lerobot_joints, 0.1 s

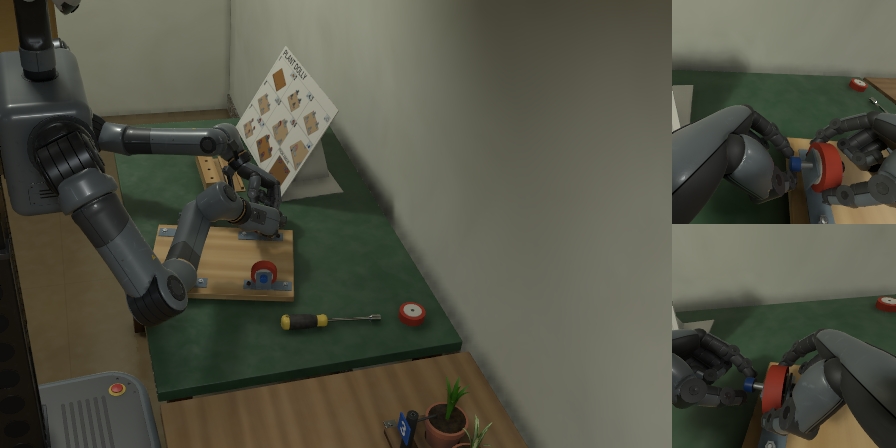R joints 22 39 -61 113 -4 -60 118, 528 -6 862, 20 58 -79, 91 -41 -7, 33, tips 18 12 124, 27 80 125, 6 45 63, -14 43 56. L joints 10 27 -27 107 47 -54 45, 544 50 859, -17 -70 -69, -98 9 15, 6, tips 16 -32 123, 25 -64 126, 6 -45 63, -14 -43 57. Torso joints 684. Base. Camera 22 -1522 2022, 34 74 -58, 93 -36 9
{"right_j1.pos": 22.4, "right_j2.pos": 39.0, "right_j3.pos": -61.5, "right_j4.pos": 112.9, "right_j5.pos": -3.9, "right_j6.pos": -59.8, "right_j7.pos": 118.4, "right_grip.pos": 35, "right_thumb_x.pos": 17.8, "right_thumb_y.pos": 12.3, "right_thumb_z.pos": 123.6, "right_index_x.pos": 26.5, "right_index_y.pos": 79.7, "right_index_z.pos": 124.7, "right_middle_x.pos": 5.6, "right_middle_y.pos": 44.8, "right_middle_z.pos": 63.4, "right_ring_x.pos": -13.5, "right_ring_y.pos": 42.5, "right_ring_z.pos": 56.3, "left_j1.pos": 9.9, "left_j2.pos": 27.4, "left_j3.pos": -26.6, "left_j4.pos": 107.0, "left_j5.pos": 47.0, "left_j6.pos": -54.4, "left_j7.pos": 44.5, "left_grip.pos": 6, "left_thumb_x.pos": 15.5, "left_thumb_y.pos": -32.2, "left_thumb_z.pos": 122.8, "left_index_x.pos": 25.0, "left_index_y.pos": -64.2, "left_index_z.pos": 125.6, "left_middle_x.pos": 5.6, "left_middle_y.pos": -45.0, "left_middle_z.pos": 63.5, "left_ring_x.pos": -13.6, "left_ring_y.pos": -43.1, "left_ring_z.pos": 56.8, "t1.pos": 684.4, "forward.pos": 0.0, "left.pos": 0.0, "turn_left.pos": 0.0}

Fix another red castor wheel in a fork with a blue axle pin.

{"right_j1.pos": 22.5, "right_j2.pos": 38.8, "right_j3.pos": -61.5, "right_j4.pos": 112.8, "right_j5.pos": -3.9, "right_j6.pos": -59.8, "right_j7.pos": 118.4, "right_grip.pos": 19, "right_thumb_x.pos": 25.4, "right_thumb_y.pos": 56.9, "right_thumb_z.pos": 109.7, "right_index_x.pos": 22.5, "right_index_y.pos": 36.5, "right_index_z.pos": 108.8, "right_middle_x.pos": 5.6, "right_middle_y.pos": 44.9, "right_middle_z.pos": 63.3, "right_ring_x.pos": -13.4, "right_ring_y.pos": 42.6, "right_ring_z.pos": 56.2, "left_j1.pos": 9.8, "left_j2.pos": 28.4, "left_j3.pos": -25.6, "left_j4.pos": 106.8, "left_j5.pos": 48.9, "left_j6.pos": -54.4, "left_j7.pos": 43.3, "left_grip.pos": 13, "left_thumb_x.pos": 16.5, "left_thumb_y.pos": -26.9, "left_thumb_z.pos": 122.8, "left_index_x.pos": 25.0, "left_index_y.pos": -68.2, "left_index_z.pos": 124.6, "left_middle_x.pos": 5.6, "left_middle_y.pos": -44.0, "left_middle_z.pos": 68.5, "left_ring_x.pos": -13.6, "left_ring_y.pos": -42.1, "left_ring_z.pos": 61.8, "t1.pos": 684.4, "forward.pos": 0.0, "left.pos": 0.0, "turn_left.pos": 0.0}
